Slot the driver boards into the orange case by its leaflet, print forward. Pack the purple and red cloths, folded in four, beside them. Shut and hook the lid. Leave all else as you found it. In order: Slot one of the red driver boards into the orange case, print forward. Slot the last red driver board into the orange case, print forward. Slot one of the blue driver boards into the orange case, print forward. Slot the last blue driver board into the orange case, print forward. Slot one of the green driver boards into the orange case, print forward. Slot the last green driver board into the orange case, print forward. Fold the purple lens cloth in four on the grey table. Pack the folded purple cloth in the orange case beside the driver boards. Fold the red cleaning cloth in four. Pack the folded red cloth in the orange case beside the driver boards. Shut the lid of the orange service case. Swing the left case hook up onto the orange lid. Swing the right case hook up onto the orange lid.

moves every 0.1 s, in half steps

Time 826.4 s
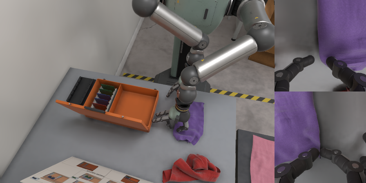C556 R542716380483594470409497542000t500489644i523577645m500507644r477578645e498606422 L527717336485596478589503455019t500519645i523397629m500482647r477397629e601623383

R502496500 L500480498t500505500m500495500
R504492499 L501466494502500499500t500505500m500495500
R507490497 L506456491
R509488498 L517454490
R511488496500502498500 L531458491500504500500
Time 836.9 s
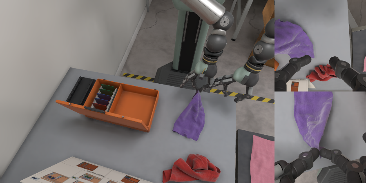C556 R557689375483595472411497545000t500490644i523577645m500506644r477578645e519589441 L589684358473593474579506440030t500525645i523398629m500477647r477402633e669597415

L507502516t500503500m500497500r500481480
Rm500475486 L513502505r500482481
L521502497
L533502491r500484481
L543502492
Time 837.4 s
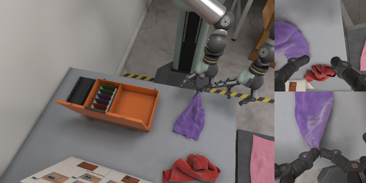C556 R556689375482594472411497546000t500490644i523577645m500506644r477578645e519590441 L594685354474593475579505438036t500527645i523398629m500474647r477391622e669597415

L550502495r500489487
Rm500477487r500499500 L539498493r500499500
Rt500512495i500499500m500485493 L521498497r500506507
Rt500508497m500491496 Lr500506506
Lr500505505
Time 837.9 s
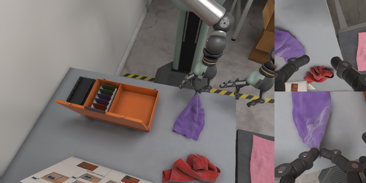C556 R555689373483595474413497548000t500489644i523576645m500507644r477577645e519590441 L601685353472593476574506433036t500528645i523398629m500474647r477394626e675599419

Ri500501500m500490496
hold
hold
hold
hold
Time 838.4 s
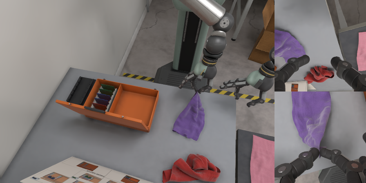C556 R555689373483595474413497549000t500489644i523578645m500507645r477577645e519590440 L601685353472593476574505433036t500528645i523398629m500474647r477397629e675599419

hold
Rt500509496
hold
hold
hold
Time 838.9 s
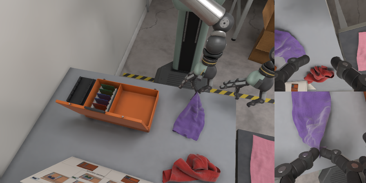C556 R555689373483595474413497549000t500489644i523577645m500507645r477577645e519590441 L601685353472593476574505433036t500528645i523398629m500474647r477397629e675599419

hold
hold
hold
Le501518494
L498498501e508534494
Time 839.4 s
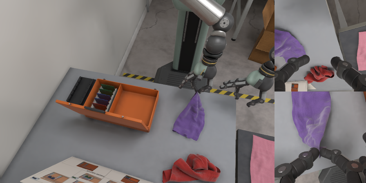C556 R555689374483595474413497549000t500489644i523577645m500507645r477577645e519590440 L601685353472593476574505433036t500528645i523398629m500474647r477397629e676601418

Le506544491
Le506542493
Le504542493
Le502542492
Le501538494
